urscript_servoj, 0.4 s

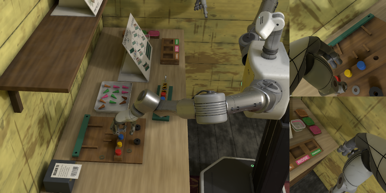R joints 72 134 -58 111 -93 86 -115, 347 -610 332, 0 0 -100, 42 -91 0, 104, tips 9 -10 133, 25 112 135, 7 113 135, -11 113 131. L joints 106 71 -121 116 54 -44 91, 679 280 123, 0 -1 -100, -100 -7 0, 43, tips 14 -21 134, 26 -80 136, 7 -81 136, -11 -43 71. Torso joints 640. Base. Camera 447 1370 1189, 10 -78 -61, -99 -12 0
servoj([1.2494, 2.3343, -1.0051, 1.9398, -1.6168, 1.4953, -2.0114]) # right
rq_move(0) # right
set_thumb([0.009, -0.010, 0.133]) # right
set_index([0.025, 0.112, 0.135]) # right
set_middle([0.007, 0.113, 0.135]) # right
set_ring([-0.011, 0.113, 0.131]) # right
servoj([1.8494, 1.2377, -2.1204, 2.0321, 0.9343, -0.7687, 1.5913]) # left
rq_move(150) # left
set_thumb([0.014, -0.021, 0.134]) # left
set_index([0.026, -0.080, 0.136]) # left
set_middle([0.007, -0.081, 0.136]) # left
set_ring([-0.011, -0.043, 0.071]) # left
set_torso([0.640])
set_base([0.000, 0.000, 0.0000])

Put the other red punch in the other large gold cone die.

servoj([1.2492, 2.3351, -1.0066, 1.9407, -1.6174, 1.4938, -2.0111]) # right
servoj([1.7438, 1.2563, -2.1238, 1.9116, 0.8835, -0.6727, 1.5304]) # left
rq_move(149) # left
set_thumb([0.013, -0.021, 0.134]) # left
set_middle([0.007, -0.081, 0.135]) # left
set_ring([-0.010, -0.043, 0.071]) # left
set_base([0.000, 0.000, -0.0005])
